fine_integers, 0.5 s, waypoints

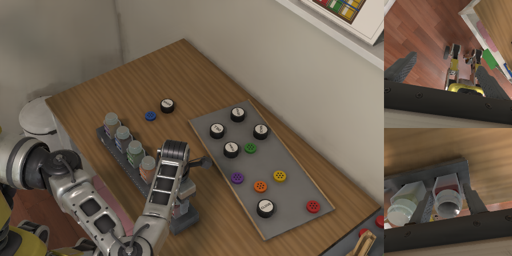R 176 -458 900, 0 0 -100, -59 -81 0, 54. L 348 249 1169, 0 0 -100, 0 -100 0, 110. Base. Camera -479 -719 1973, 64 21 -74, 31 -95 0
17604,-45802,90012,-29853,9717,37,5431,34786,24875,116868,-31412,-24,-9,11000,0,0,0

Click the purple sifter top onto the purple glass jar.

20883,-48232,95648,-29896,9666,52,5431,34786,24876,116873,-31411,-24,-10,11000,1,-4,-1
